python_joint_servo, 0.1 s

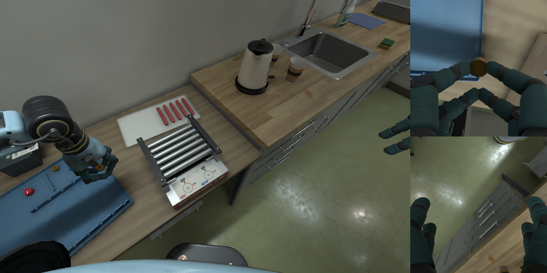R joints 106 92 -76 122 106 -115 -45, 328 -387 1071, 0 0 -100, 21 98 0, 112, tips 19 -66 131, 19 66 131, -19 66 131, -19 -66 131. L joints 77 91 -88 137 -98 83 10, 320 314 875, 0 1 -100, 80 -60 -1, 13, tips 19 15 129, 19 -15 130, -19 -4 126, -19 5 126. Torso joints 655. Base. Camera 125 6 1345, 59 5 -81, 8 -100 0
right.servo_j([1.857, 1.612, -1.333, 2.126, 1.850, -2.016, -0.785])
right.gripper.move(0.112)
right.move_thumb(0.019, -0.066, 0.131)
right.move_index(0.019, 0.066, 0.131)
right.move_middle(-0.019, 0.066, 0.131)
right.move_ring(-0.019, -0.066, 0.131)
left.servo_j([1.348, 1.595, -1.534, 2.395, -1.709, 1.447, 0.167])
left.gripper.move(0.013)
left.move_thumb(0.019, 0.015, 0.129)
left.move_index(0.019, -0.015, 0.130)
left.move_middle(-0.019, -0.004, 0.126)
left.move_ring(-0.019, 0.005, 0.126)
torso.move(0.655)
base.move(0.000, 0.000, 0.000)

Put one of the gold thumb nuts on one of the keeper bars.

right.servo_j([1.854, 1.617, -1.335, 2.129, 1.849, -2.011, -0.788])
left.servo_j([1.381, 1.329, -1.533, 2.365, -1.709, 1.500, 0.397])
left.gripper.move(0.000)
left.move_thumb(0.019, -0.012, 0.114)
left.move_index(0.019, 0.027, 0.099)
left.move_middle(-0.019, 0.026, 0.102)
left.move_ring(-0.019, -0.025, 0.102)
torso.move(0.656)
